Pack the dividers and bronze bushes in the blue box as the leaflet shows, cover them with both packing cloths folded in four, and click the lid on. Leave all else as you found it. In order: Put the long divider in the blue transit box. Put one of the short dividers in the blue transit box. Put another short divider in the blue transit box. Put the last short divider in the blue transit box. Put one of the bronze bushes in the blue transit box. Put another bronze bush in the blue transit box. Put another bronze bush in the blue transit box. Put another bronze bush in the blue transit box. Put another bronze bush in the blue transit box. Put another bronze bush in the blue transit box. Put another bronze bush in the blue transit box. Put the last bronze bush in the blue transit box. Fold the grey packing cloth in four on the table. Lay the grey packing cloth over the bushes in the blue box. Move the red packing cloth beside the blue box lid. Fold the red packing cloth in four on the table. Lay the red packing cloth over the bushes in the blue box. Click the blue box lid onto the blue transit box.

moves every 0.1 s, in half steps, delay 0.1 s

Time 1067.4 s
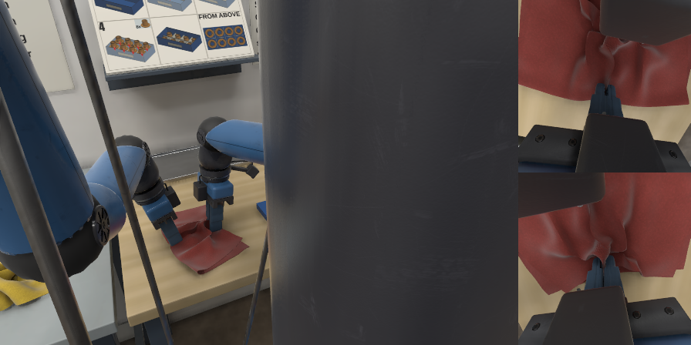C527 R465623417488599494450499587005e526547365 L445621405520597512550500413003e444549321

hold
hold
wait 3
R501498499 L500494500497500503500
R503490500 L500488500497500505500
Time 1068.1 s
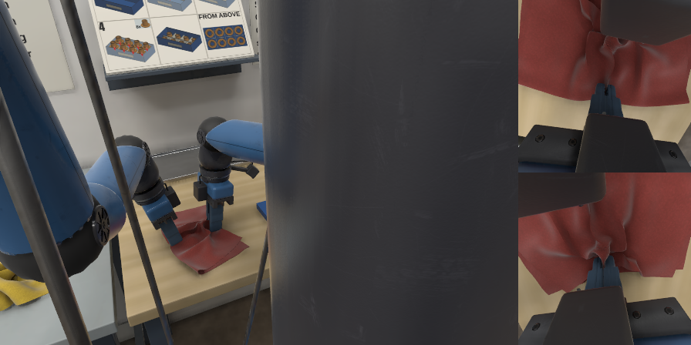C527 R465623417489599494450499586005e527547365 L445621405519598511550500414003e444549321

R504478502 L499480501495500510500
R504470502500500497500 L499476499494498511500
R504468502 L499472499492498512500
R504468502501498499500 L499472496492500512500
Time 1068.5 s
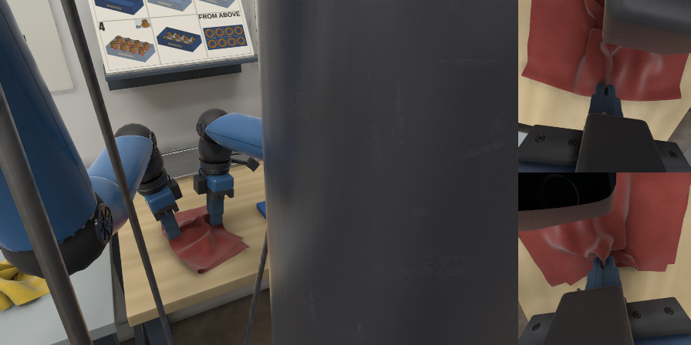C527 R466617418490599494450500586005e527547364 L444616405511599507551500414003e445549322

R506466500501498499500 L497470497492500512500
R506464500 L497468497492500512500
R504462502500500497500 L500464500494500508500
R501460501 L500462500
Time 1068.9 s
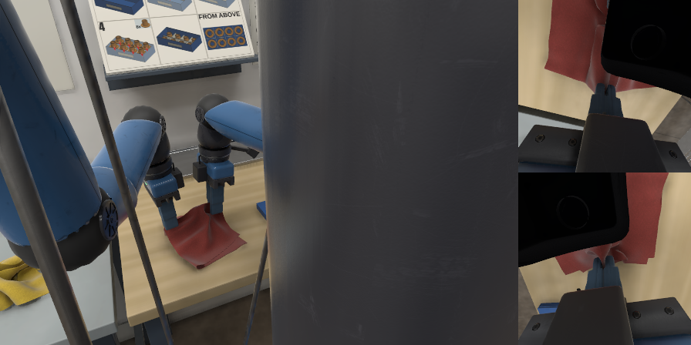C527 R467609418491599495449500586005e528547364 L444609405503600502551500414003e446549324

R500456500 L499458499
R500454500 L499456499
R500454500 L499454499
R500452500 L500452500
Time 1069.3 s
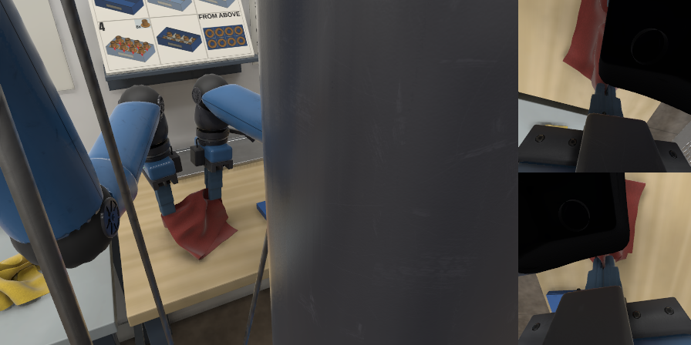C527 R467600418491599495449500586005e528547364 L444600405503600502551500414003e446549324

R498452504 L498452504
R497452508501498501500 L497454508500500500500
R495454515507498505500 L494454514507498505500
R492454521515500508500 L490454519515498511500
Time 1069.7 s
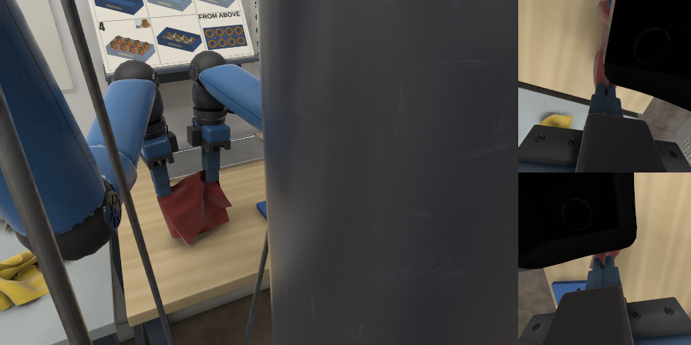C527 R466589419490599496448498586005e527547365 L443589406502600503551501414003e445548326

R490454525518502511500 L490454525519500512500
R489454526519500512500 L490454528518500511500
R488454529521500511500 L488454529518500511500
R488456532519500510500 L487456530519500512500
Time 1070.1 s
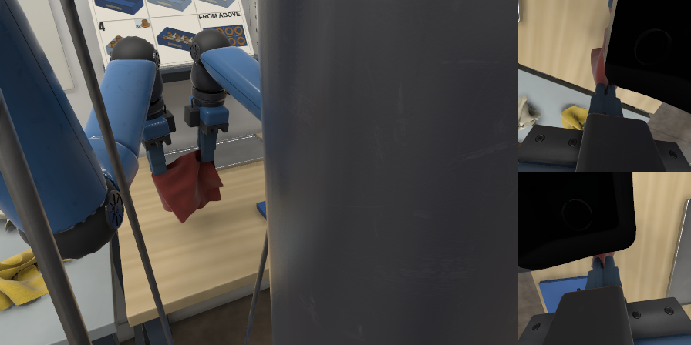C527 R464578426481597512450480584005e527547365 L441578412493598518551519416003e446548327

R488460529516500509500 L487460528518500511500
R490464525515500511500 L489464523515500508500
R492468518514500509500 L490470519512500508500
R494474514511500506500 L494476514511500506500
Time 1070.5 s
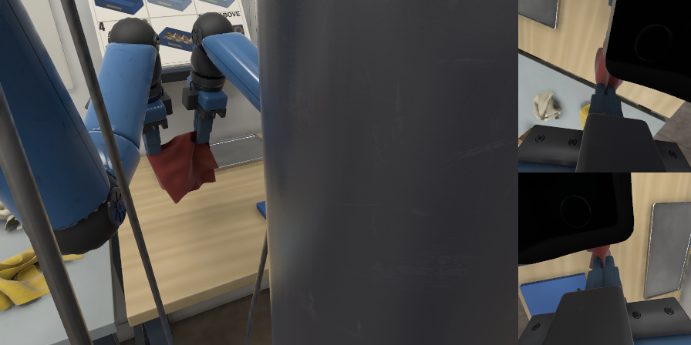C527 R461570431474594523451467581005e527547365 L438570418486595529549532419003e446548328

R496482511508500503500 L496480511508500506500
R497486508505500503500 L497486508505500503500
R497492505
L499498501
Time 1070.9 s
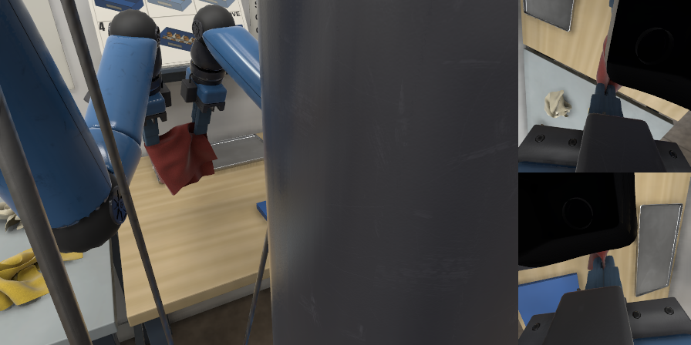C527 R461566433472592526452463579005e527547365 L437567420484593534548537421003e446547329

hold
hold
hold
hold
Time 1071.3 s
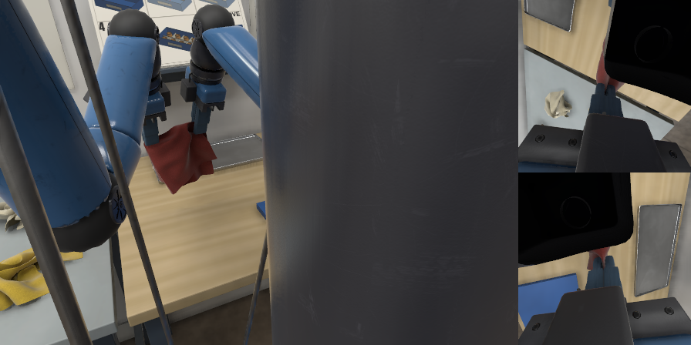C527 R460567433472592526452463579005e527547365 L437567420484593534548537421003e446547329

hold
hold
hold
hold
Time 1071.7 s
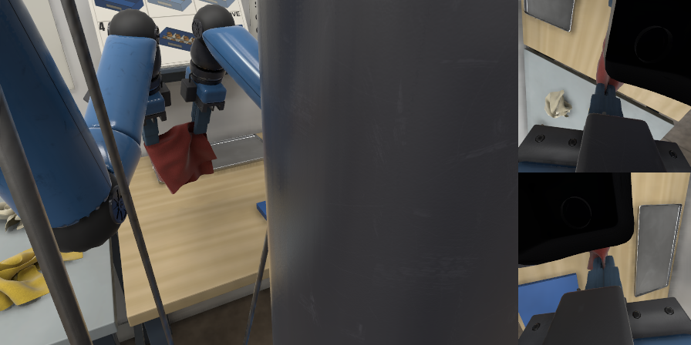C527 R460567433472592526452463579005e527547365 L437567420484593533548537421003e446547329

hold
hold
hold
hold
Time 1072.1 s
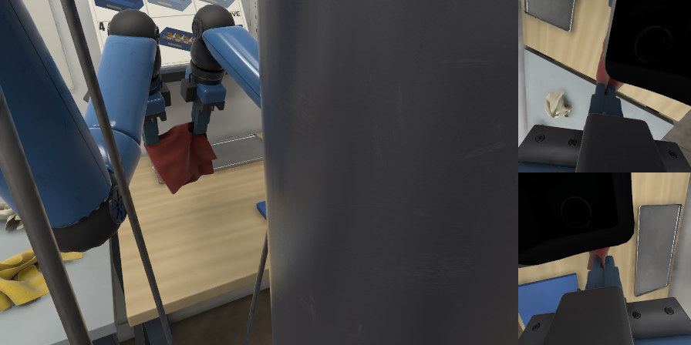C527 R460567433472592526452463579005e527547365 L437567420484593533548537421003e446547329

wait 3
B500497500
B501492500
B502486500
L505500503500500503500 B502479499
L505500503 B502472499
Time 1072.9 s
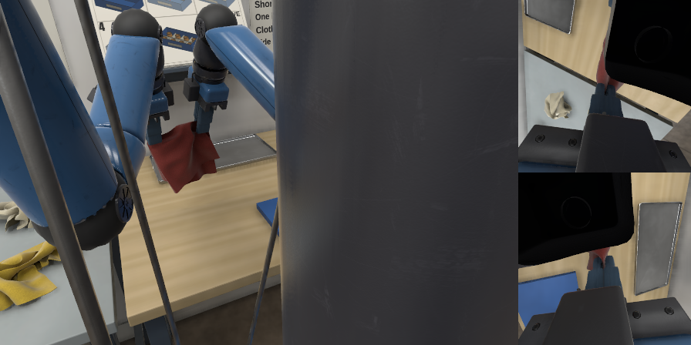C527 R464566435472592527452463579005e532547368 L441567422484593534548537421003e452547332

B503466499
B504461499
B504457499
B504452499
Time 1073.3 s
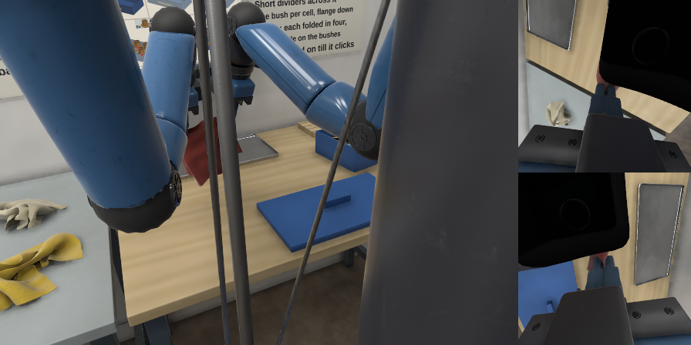C527 R479567443472592527452463580005e548547376 L456567430483593534548537420003e467547340

B505448499
B505444499
B505441498
B506439498
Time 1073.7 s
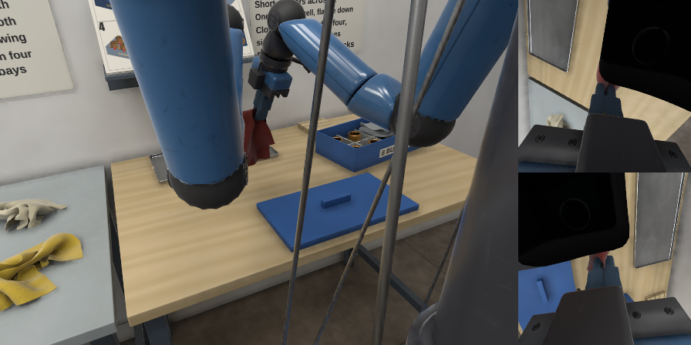C527 R497567453472592527453463580005e564547385 L474567439484593534547537420003e483547348

B506438499
B506437499
B506437498
B506437498
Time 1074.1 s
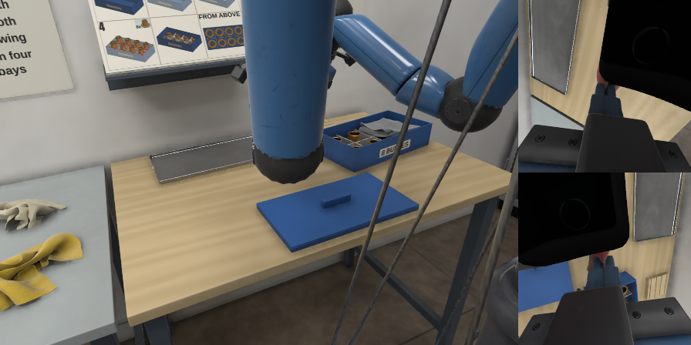C527 R527567468472592527453463580005e595547401 L503567455484593534547537420003e514547365

B505438499
B505440499
B505443498
B505445498
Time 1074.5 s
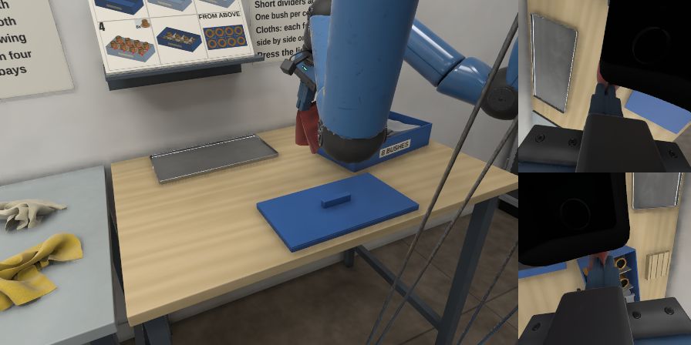C527 R552567481472592527453463580005e620547413 L528567467484593534546537420003e539547377

B505449499
B505454499
B504459499
B503464499
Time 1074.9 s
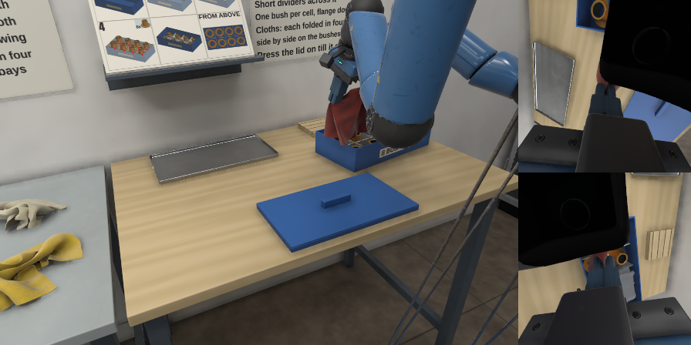C527 R572567491472592527454463580005e639547422 L549567478484593534546537420003e558547387

B503470499
B502475499
B502481500
B501488500
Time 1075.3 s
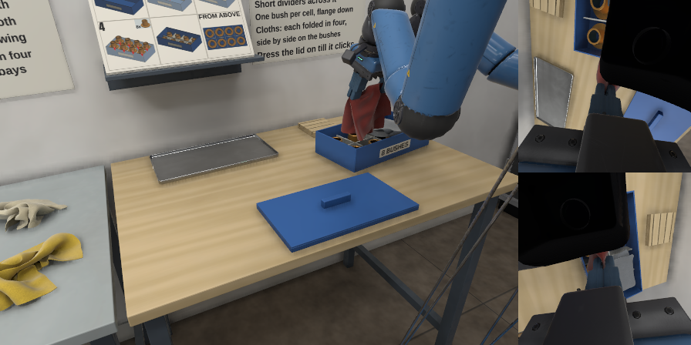C527 R584567497472592527454463581005e649547427 L561567484484593534546537419003e568547392

hold
hold
hold
hold
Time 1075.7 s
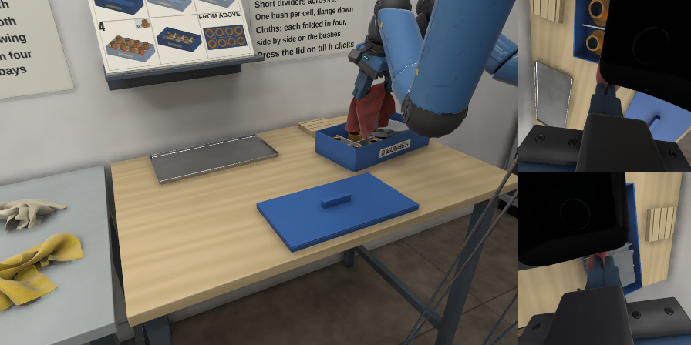C527 R586567498472592527454463581005e650547428 L562567485484593534546537419003e569547393

hold
hold
hold
hold
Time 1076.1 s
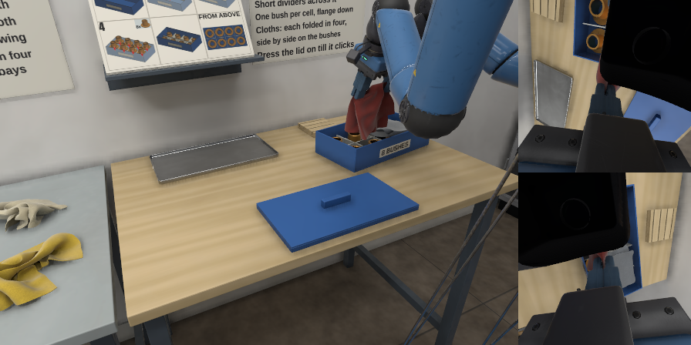C527 R585567497472592527454463581005e650547428 L562567485484593534546537419003e569547393

hold
hold
R491500516503500500500 L491500516501500501500
R482500537504500502500 L484500536504500502500
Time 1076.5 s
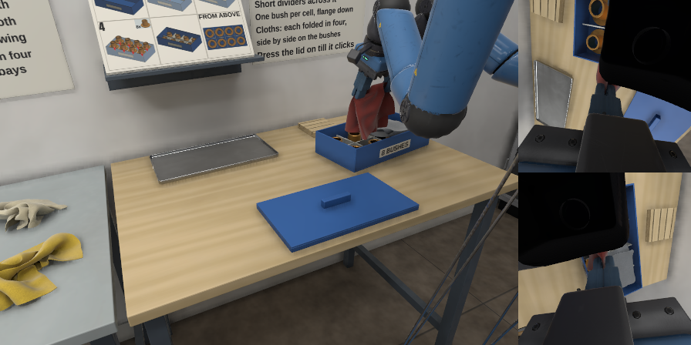C527 R585567498472592527454462580005e649546429 L562567485484593534546538419003e569547394

R474500558505500503500 L474500558505500503500
R467502575507500505500 L466500573507498505500
R463502581507498505500 L463500579507498505500
R461500580507498505500 L461500577507500505500
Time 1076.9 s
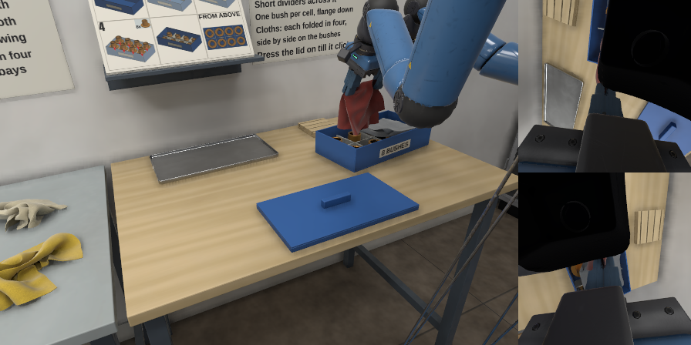C527 R579567512470590531455458579005e643542438 L556567499481591537546542421003e567543404

R461498577507500505500 L461498577507500505500
R463498576510500505500 L463498576508498503500
R464498577510500505500 L463498576510498505500
R464498580507500505500 L464498577508500506500
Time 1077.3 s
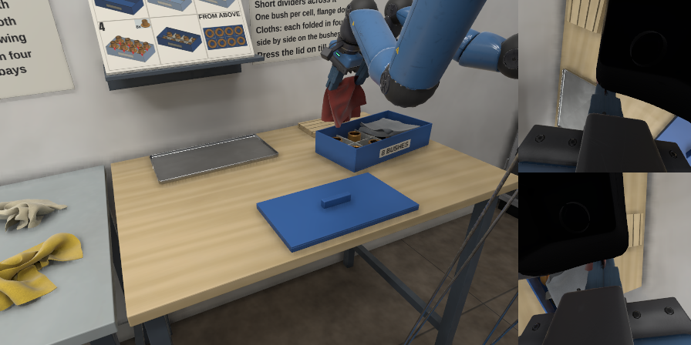C527 R570567529467588535455453576005e636534449 L547567516478588541545547424003e565537417

R464500577507500505500 L466498576508500506500
R467504572510498505500 L466502570508500503500
R474516552 L473516551508500503500
R484528530505500503500 L484530530
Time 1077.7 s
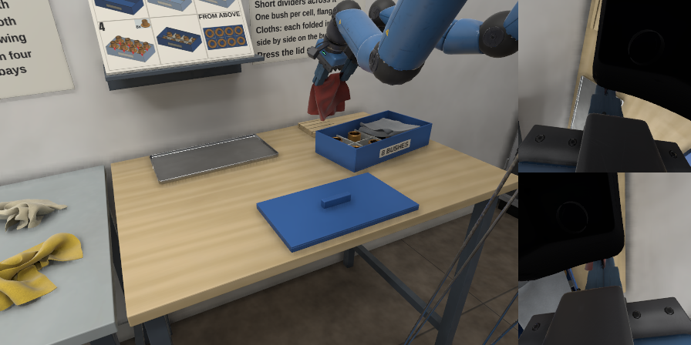C527 R563568546464585539456448573005e630524459 L539568532476585546543552427003e562529427

R495540512505502503500 L494542511505500503500
R501546499505500503500 L500546500
R506546492 L506544492503500503500
R508540488 L508540485
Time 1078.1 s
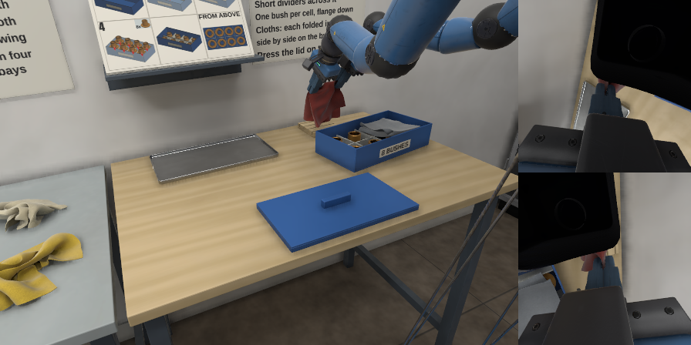C527 R561578548463583542457445572005e631525459 L538577535474583549542555428003e562530426

R512532481 L513534478500500500500
R516528473499500499500 L516528473497500497500
R517526468496500498500 L517526468
R519522467496500498500 L519522467496500498500
